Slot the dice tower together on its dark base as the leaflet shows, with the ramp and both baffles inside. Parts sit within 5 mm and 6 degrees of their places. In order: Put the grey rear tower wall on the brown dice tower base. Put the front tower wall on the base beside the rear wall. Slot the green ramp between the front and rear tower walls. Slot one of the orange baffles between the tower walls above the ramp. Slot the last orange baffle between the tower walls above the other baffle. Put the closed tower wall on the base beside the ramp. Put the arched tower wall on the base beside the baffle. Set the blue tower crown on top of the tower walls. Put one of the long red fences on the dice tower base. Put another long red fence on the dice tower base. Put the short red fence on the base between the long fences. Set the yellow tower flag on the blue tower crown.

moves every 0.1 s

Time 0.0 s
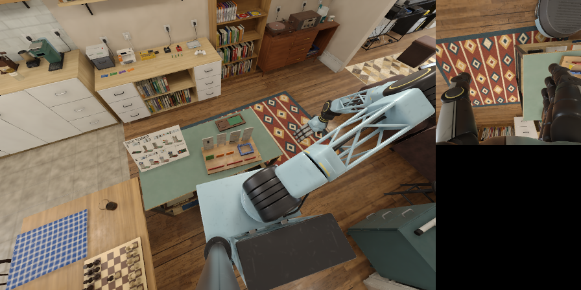C560 R668731404500600501403500475152t500408676i530590678m500590678r470590678e642574335

R499501501
hold
hold
R500501501
Re500499495
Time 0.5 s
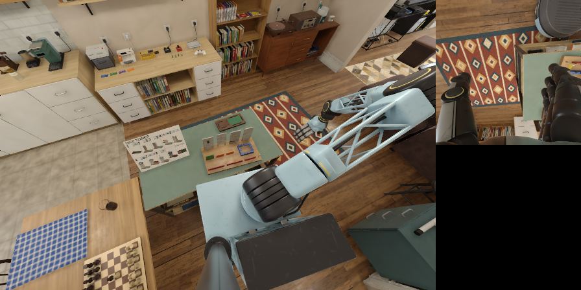C560 R668730404500600501403500475152t500408676i530590678m500590678r470590678e642574335

hold
Re500500494
Re499500493
Re499502493
Re499501492
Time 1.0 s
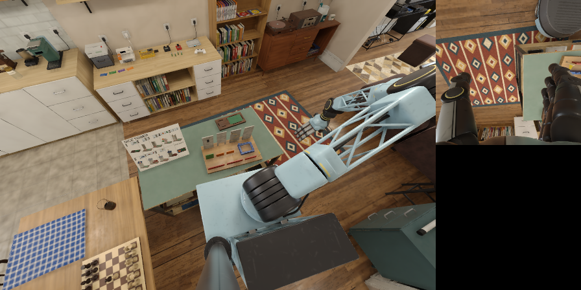C561 R668726404500600501403501474152t500408676i530590678m500590678r470590678e641570334

Re499501492
R500500501e499502492
Re498502492
Re498503491
Re498504491
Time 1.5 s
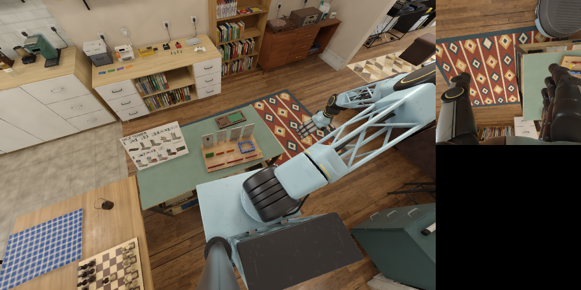C560 R668718404500600501403501475152t500408676i530590678m500590678r470590678e639565331

Re498504491
Re497505490
Re497505490
Re497506490
Re496506490
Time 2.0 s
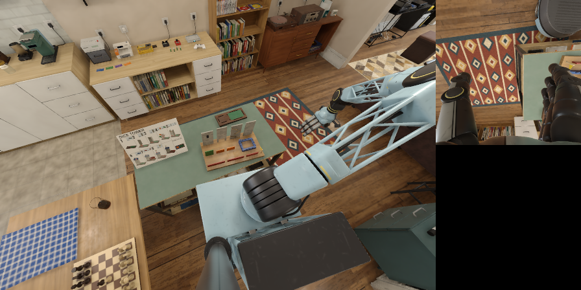C560 R668708404500600501403501475152t500408676i530590678m500590678r470590678e637558328

Re496507489
Re496507489
Re496507490
Re495507490
R499501502e495508490
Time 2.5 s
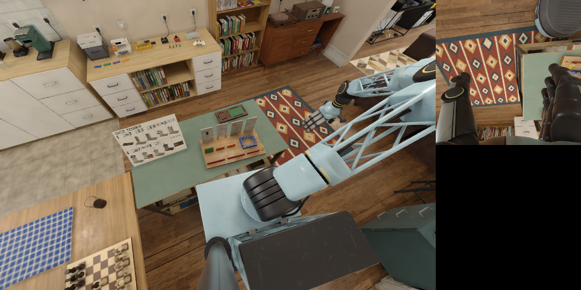C560 R668697403500600501403501475152t500408676i530590678m500590678r470590678e635552324

Re495508490
Re495508490
Re495509490
Re495509490
Re495509490
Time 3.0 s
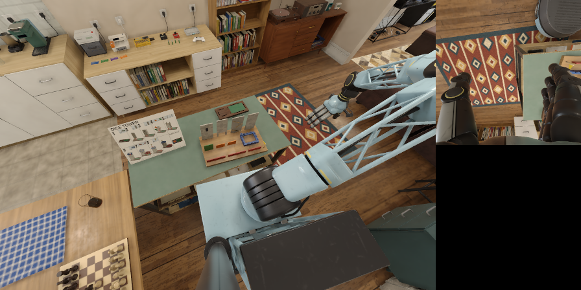C561 R668686403500600501403501475152t500408676i530590678m500590678r470590678e632547321

Re495509490
Re494509491
Re494509491
Re494510491
Re494510490
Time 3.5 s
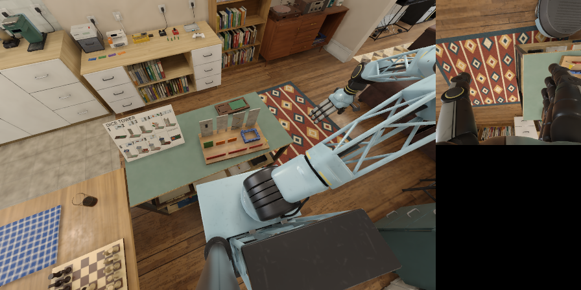C560 R668674403501600501403501474152t500408676i530590678m500590678r470590678e628540318

Re494511491
Re494511491
Re494511491
Re494511491
Re494511492
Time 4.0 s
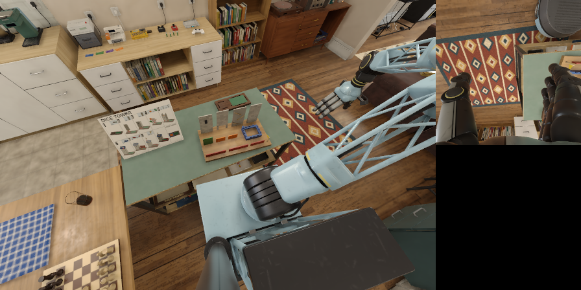C560 R668662403500600501403501475152t500408676i530590678m500590678r470590678e625535314

Re494511492
Re494511492
R500502501e494511492
Re494511493
Re494511493
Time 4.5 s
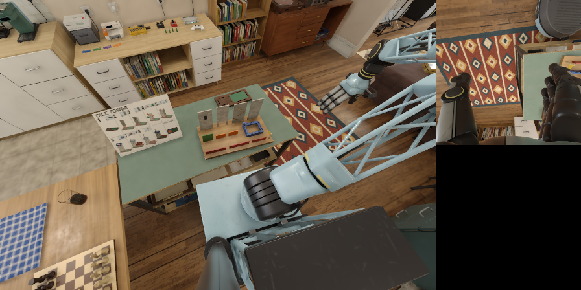C560 R668653403501600501403501475152t500408676i530590678m500590678r470590678e622532312

Re494512493
Re494511493
Re495509494
Re496507495
Re497507495
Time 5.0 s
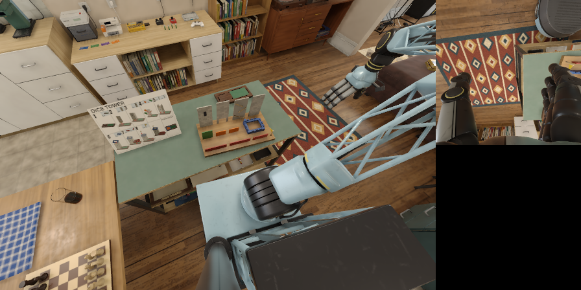C560 R668643403500600501403501475152t500408676i530590678m500590678r470590678e619529310

R500503501e497506495
Re497505495
hold
Re497503496
hold
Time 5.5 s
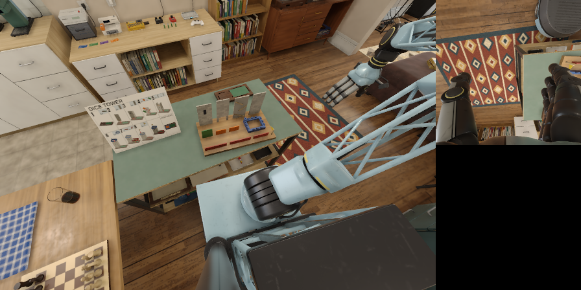C560 R668639403500600501403501475152t500408676i530590678m500590678r470590678e618527309

hold
Re499501496
hold
hold
hold
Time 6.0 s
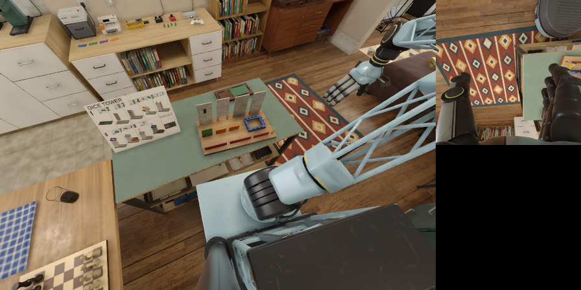C560 R668638403500600501403501475152t500408676i530590678m500590678r470590678e617528309

R499502501
hold
hold
R495502502500501500500t500504500i500496500m500496500r500496500
R489502503500504500500t500507500i500493500m500493500r500493500
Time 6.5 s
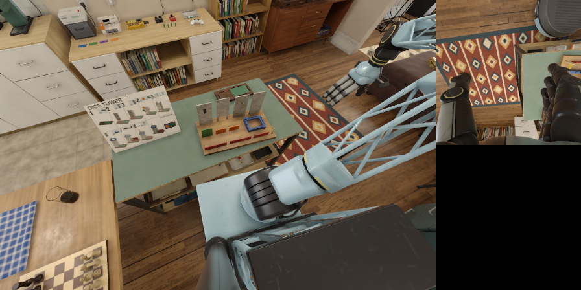C560 R666638403500600501403500476152t500410676i530587679m500587679r470587679e617527309

R476502505500508500500t500510500i500490500m500490500r500490500
R462504507501512500500t500510499i500490499m500490499r500490499
R451505508501516501500t500509499i500490499m500490499r500490499
R443506509501519501500t500507500i500490500m500490500r500490500
R440507511501520501500t500506500i500490500m500490500r500490500
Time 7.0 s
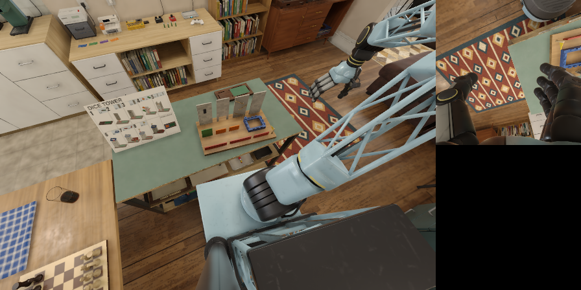C560 R646640407500600503400500500126t500423676i530572678m500572678r470572678e605520311

R439507511501520501500t500507500i500490500m500490500r500490500
R439507510501520502500t500507500i500489500m500489500r500489500
R439507510501520502500t500508499i500489500m500489500r500489500
R439508510501520502500t500509499i500489500m500489500r500489500e474489502
R439508510501520502500t500509500i500489500m500489500r500489500
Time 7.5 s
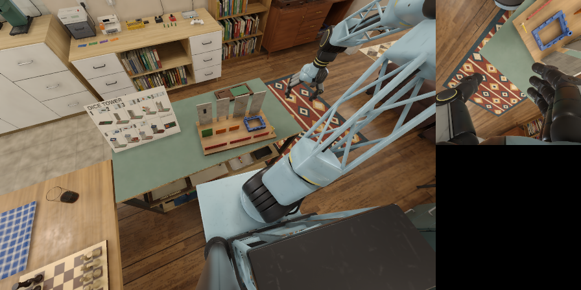C560 R609644412499600505409497542096t500435676i530554678m500554678r470554678e589513316

R440507510501519502500t500509500i500489500m500489500r500489500
R439507511501519502500t500510500i500488500m500488500r500488500
R439506511501520503500t500511500i500488500m500488500r500488500
R440506510501520503500t500510500i500488500m500488500r500488500
R439506510501520502500t500510500i500489500m500489500r500489500
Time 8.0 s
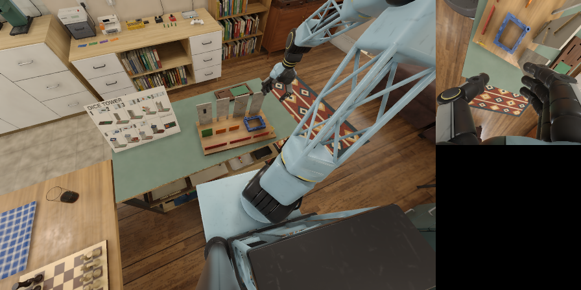C560 R576646418498600508432493573065t500449676i530536678m500536678r470536678e575509321

R439506510501520502500t500511500i500489500m500489500r500489500
R439505510501520503500t500511500i500495500m500495500r500495500
R440505510501520503500t500512500i500495500m500495500r500495500e479497506
R444504510501518503500t500512500
R451505508501516502500t500512500
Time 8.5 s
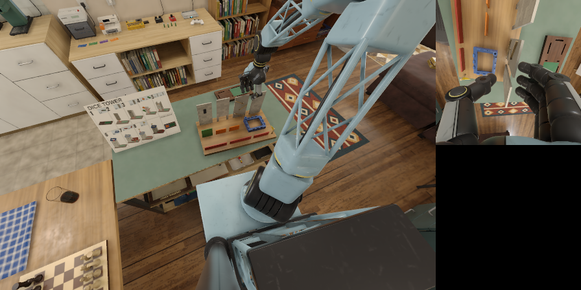C561 R545648422497599511462489592039t500465676i530527678m500527678r470527678e562509327

R464505506501512502500t500505498i500496499m500496499r500496499
R477505505501507502500t500501500i500499500m500499500r500499500
R489504503500504501500t500502500
Rt500506499i500498500m500498500r500498500
Rt500499500i500501500m500501500r500501500
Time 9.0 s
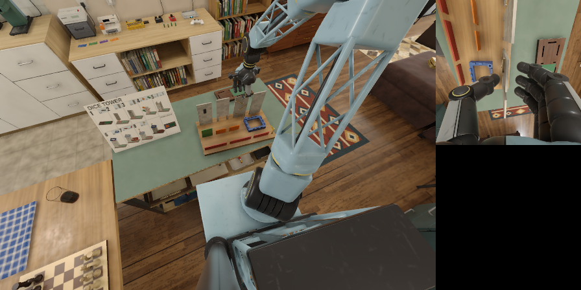C560 R536650424497599511473488595030t500471675i530525678m500525678r470525678e557509330

Rt500501500
hold
hold
R500502501
hold
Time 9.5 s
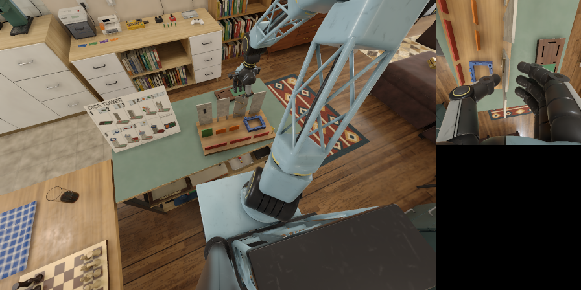C560 R536650424497599512472488595032t500471675i530526678m500526678r470526678e557509330

R500503502
R500504503
R500503502
hold
hold
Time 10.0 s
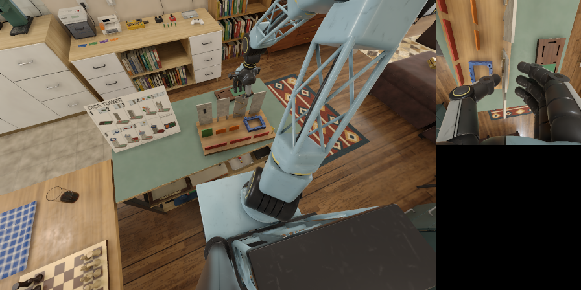C560 R536650424497599512472488595032t500471675i530526678m500526678r470526678e557510330

R501499503t500502500i500497500m500497500r500497500
R503498504t500504500i500495500m500495500r500495500
R503503503
R502512502t500504500i500495500m500495500r500495500
R500518502t500504500i500495500m500495500r500495500
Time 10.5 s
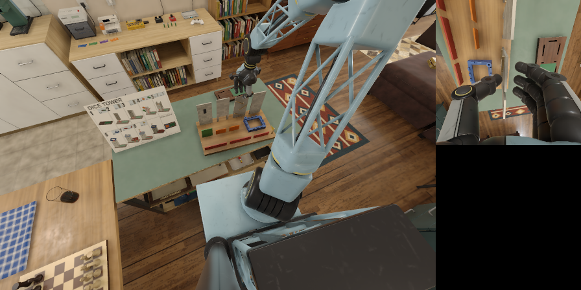C560 R537652425497599511472488595022t500475675i530521678m500521678r470521678e558510331

R499520501i500495500m500495500r500495500
R499516501t500504500i500495500m500495500r500495500
R500511501i500495500m500495500r500495500
R500507501t500504500i500495500m500495500r500495500
Rt500504501i500495500m500495500r500495500
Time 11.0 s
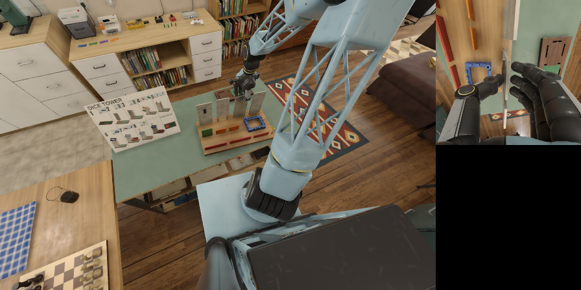C560 R537658425497599511472488595009t500480675i530513678m500513678r470513678e558512336

Ri500495500m500495500r500495500
Rt500504500i500495500m500495500r500495500
Rt500505500i500496500m500496500r500496500
Rt500506498i500498499m500498499r500498499
Rt500517492i500492496m500493496r500493496
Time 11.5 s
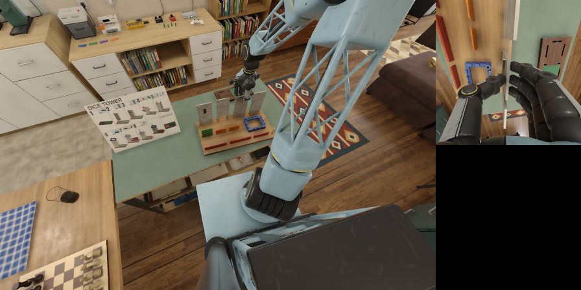C560 R537658425497599512472488595002t500483676i530509678m500509678r470509678e558512336

Rt500527485i500487493m500487493r500487493
Rt500529484i500485493m500485493r500485493
Ri500485493m500485493r500485493
hold
hold
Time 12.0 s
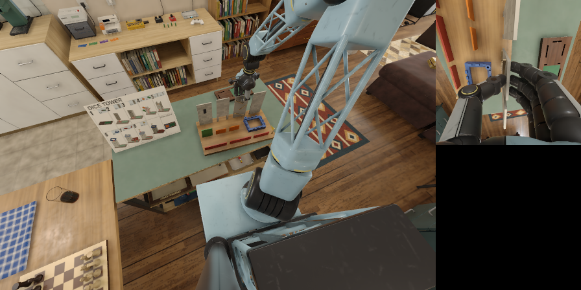C560 R537658425497599512472488595000t500485675i530508677m500508677r470508677e558512336

hold
R499500501
hold
R500501501
hold
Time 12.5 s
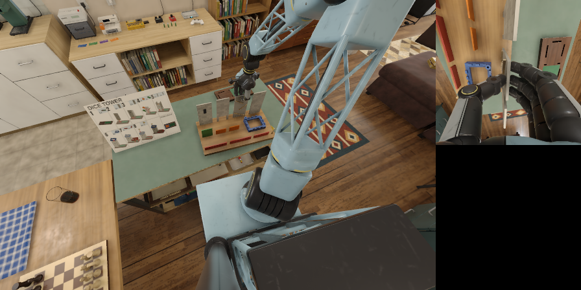C560 R537658425497599512472488595000t500485675i530508677m500508677r470508677e558512335

hold
R499496501
R499489501
R500484502
R499482503
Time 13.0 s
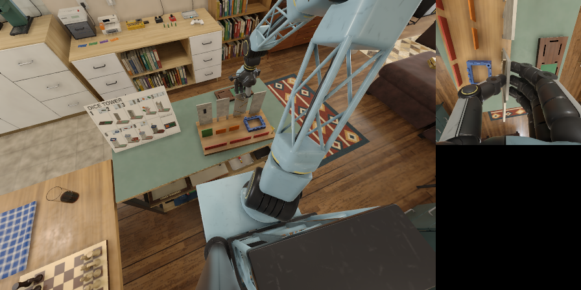C560 R537652425497599512472488595000t500485675i530508677m500508677r470508677e558511333

R495483510
R491486520500499500500
R485491534e502508515
R480494545499498500500
R477497552500498500500
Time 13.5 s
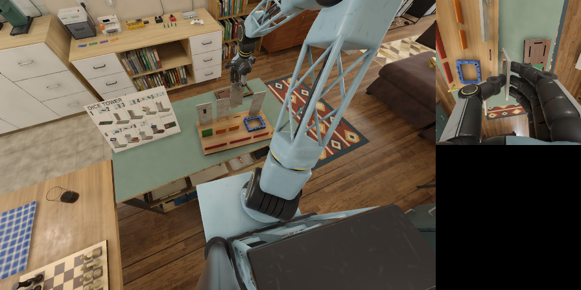C560 R530645441496599511470488595000t500485675i530508677m500508677r470508677e558514339

R475500555500498500500
R474502555501497500500
R474505556501497500500
R474507555501497500500
R474509553501497500500
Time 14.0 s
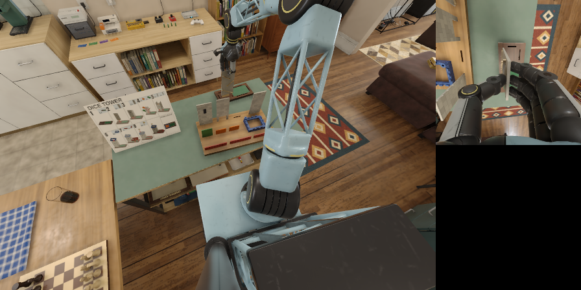C561 R516647470496599510465489593000t500485675i530508677m500508677r470508677e553530362

R478512547501497500500
R482513539501497500500e492528526
R488513526
R494511515
R498506506
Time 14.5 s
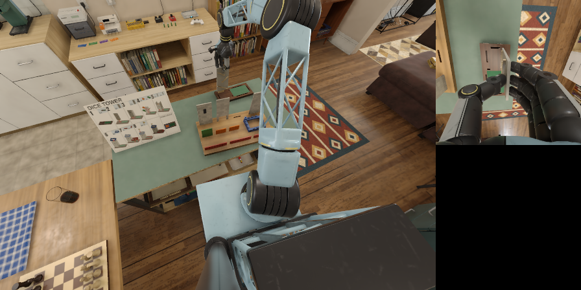C560 R509652485495599510462489592000t500485675i530508677m500508677r470508677e547546377

hold
R500502501
hold
hold
hold
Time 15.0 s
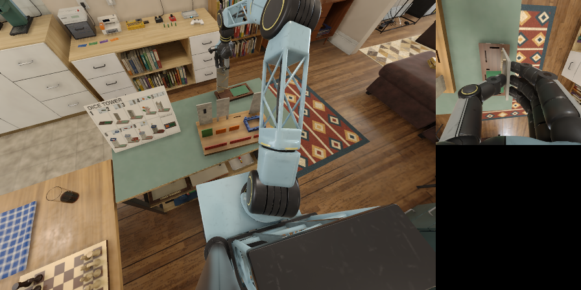C561 R509652485495599511462488592000t500485675i530508677m500508677r470508677e547546377

R500501501
hold
hold
R502501504501500500500
R504501506
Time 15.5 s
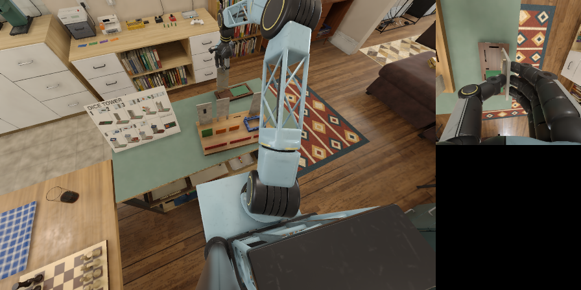C560 R510652486495599512462487592000t500485675i530508677m500508677r470508677e547546376

R504501505
hold
hold
hold
hold
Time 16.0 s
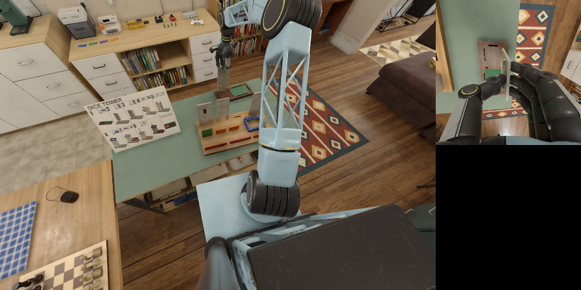C560 R511652487495599512463487592000t500485675i530508677m500508677r470508677e548546377

hold
hold
hold
hold
R500502501
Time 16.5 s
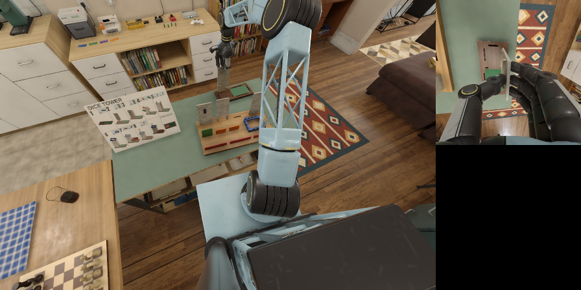C560 R511652487495599512462487592000t500485675i530508677m500508677r470508677e548546377

R500504501
R500505501
R500506501
R500506501
R499507501
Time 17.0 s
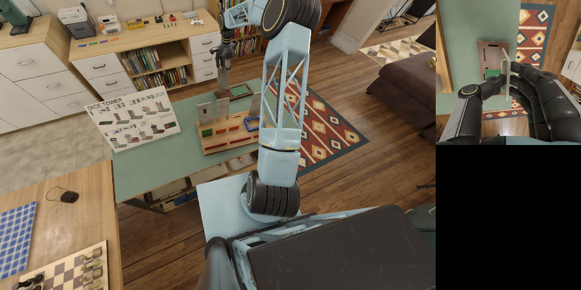C560 R511654487495599512463487592000t500485675i530508677m500508677r470508677e548546377

R499507501
R500507501
R500507501
R500507501
R499507501
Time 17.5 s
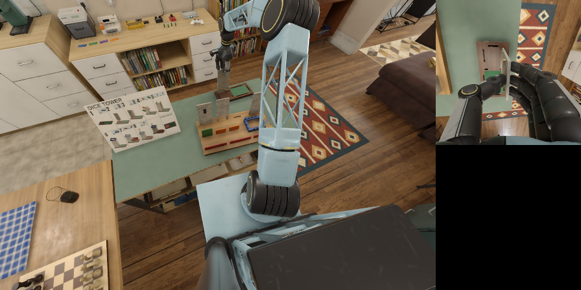C561 R511657487495599512462487592000t500485675i530508677m500508677r470508677e548547378

R500507501
R500506501
hold
hold
R500502501
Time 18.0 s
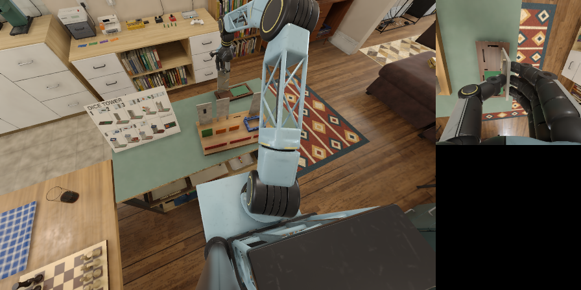C560 R511658487495599512463487592000t500485675i530508677m500508677r470508677e548548378

hold
hold
hold
Rt500517492i500490496m500491496r500490496
Rt500503499i500498499m500498499r500498499
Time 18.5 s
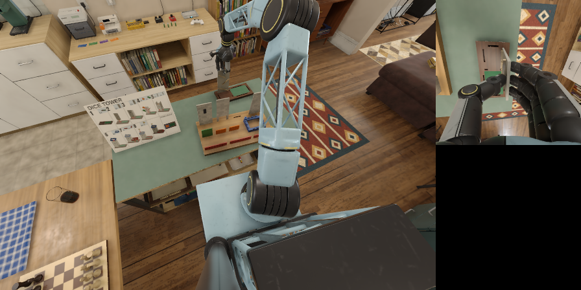C560 R511658487495599512463487592000t500485675i530508677m500509677r470509677e548548378

Rt500499500i500501500m500501500r500501500
hold
Rt500500499i500501500m500501500r500501500
Rt500499500
Rt500497500i500503500m500503500r500503500
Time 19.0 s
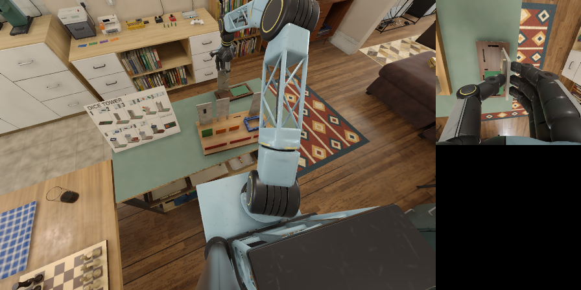C560 R511658487495599512462487592005t500483675i530511678m500511678r470511678e548548378

hold
R499502502
Ri500504500m500504500r500504500
hold
Rt500501500i500503500
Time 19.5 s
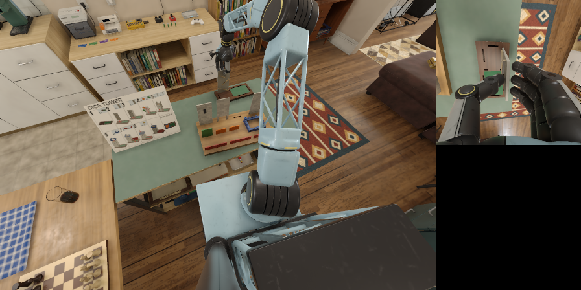C560 R511658487495599512462487592012t500480675i530515678m500516678r470516678e548548378

hold
Rm500501500r500501500
hold
R500500501t500496500i500504500m500504500r500504500
R500495501t500493500i500508500m500507500r500507500
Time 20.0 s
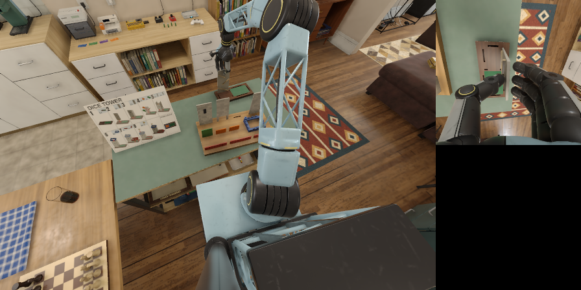C561 R511658487495599512462487592013t500481675i530517678m500517678r470517678e548548378

R499490501t500491500i500509500m500509500r500509500
R499484500
R498482496
R495482487
R491485475500501500500
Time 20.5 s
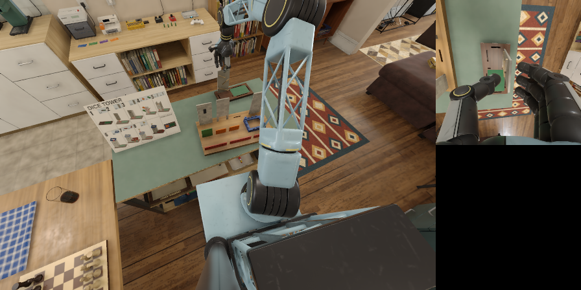C561 R509648482495599512463487592031t500472675i530526678m500526678r470526678e547542374

R485486461500502500500
R481488450499502500500
R479491445499502500500
R479494444499502500500
R479496443499502500500e494468459
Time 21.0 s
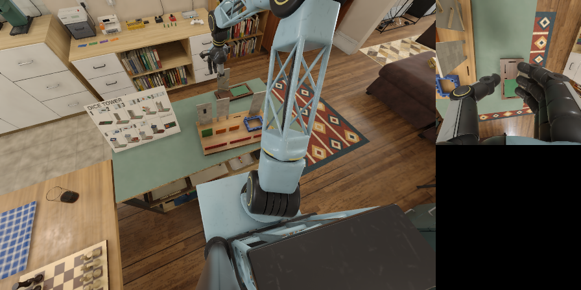C560 R499642454496599513466486593031t500472675i530526678m500526678r470526678e544524355

R478498443499503500500e494471460
R477500444
R476502444498502500500
R477504444498502500500
R478507447499502500500
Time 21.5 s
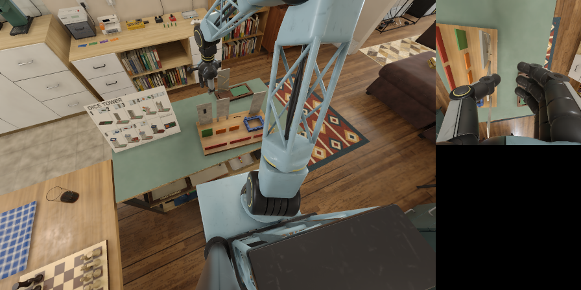C560 R487643423496599513470486595031t500472675i530526678m500526678r470526678e539511335

R480511454499502500500
R484513465
R491514481499501500500
R496512492
R498507498499500500500
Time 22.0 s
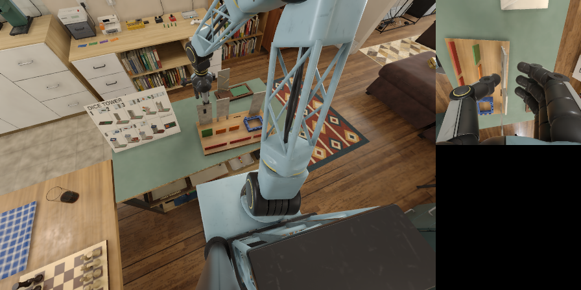C560 R481648409497599513473487595031t500472675i530526678m500526678r470526678e535508329

hold
hold
hold
hold
R500506501t500502500i500498500m500498500r500498500
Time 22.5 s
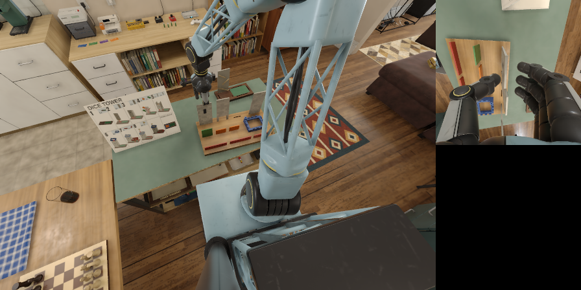C560 R481648409497599512472487595031t500472675i530526678m500526678r470526678e535508329

R500512500t500504500i500496500m500496500r500496500
R500518500i500496500r500496500
R499521500t500504500i500496500m500496500r500496500
R499518501t500504500i500496500m500496500r500496500
R500513502i500496500m500496500r500496500
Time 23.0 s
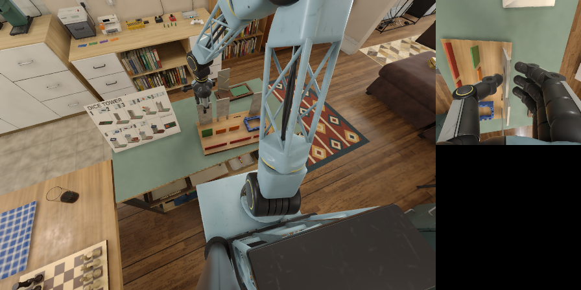C561 R481657409497599512472487595020t500477675i530520678m500520678r470520678e533510333

R500507501t500504500i500496500m500496500r500496500
Ri500496500m500496500r500496500
Rt500504500i500496500m500496500r500496500
R500502501i500496500m500496500r500496500
Rt500504500i500496500m500496500r500496500
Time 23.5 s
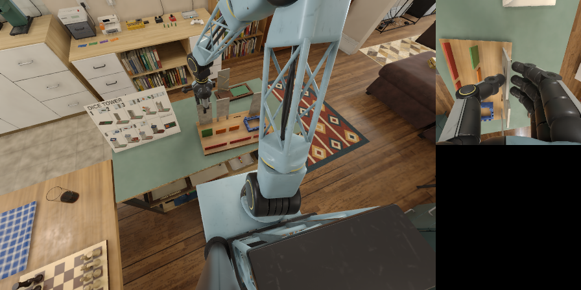C560 R481658409497599512472487595009t500482675i530514678m500515678r470515678e533511334

Ri500496500m500496500r500496500
Rt500504500i500496500m500496500r500496500
Ri500495500m500496500r500496500
Rt500499500i500495500m500495500r500495500
Rt500504498i500498499m500498499r500498499
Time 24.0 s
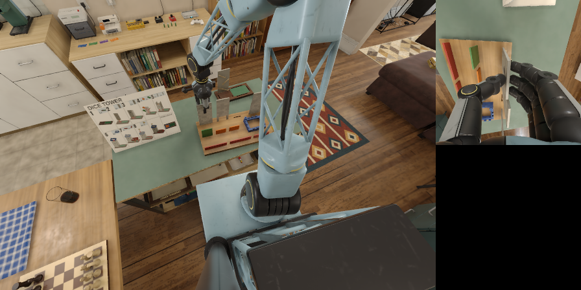C560 R481658409497599512472487595003t500483676i530510679m500510678r470510678e533511335

Rt500516493i500493497m500493497r500493497
Rt500527486i500488494m500489494r500489494
R500500501t500529484i500486493m500486493r500486493
R500495501i500485493r500485493
R500489501
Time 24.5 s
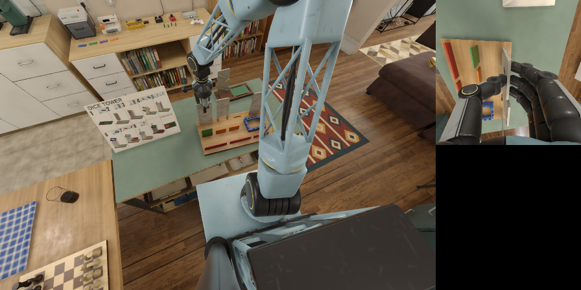C561 R481656409496599512472487595000t500486675i530509678m500509677r470509677e533510334

R499484502
R499481504
R499482514
R501485526499499500500e508502505
R509489541499498500500e511507515
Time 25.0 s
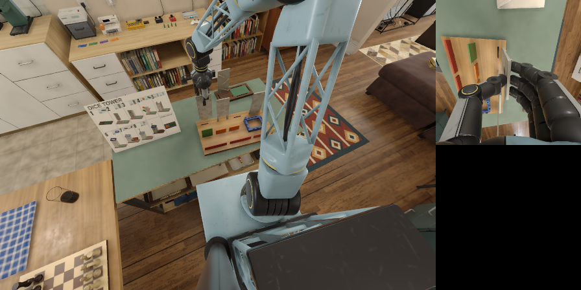C560 R481646416496599512471488595000t500486674i530509678m500509677r470509677e535509332

R520491551500497500500e513510520
R529494553500497500500
R535497552500497500500
R539500551500497500500
R540503550501497500500
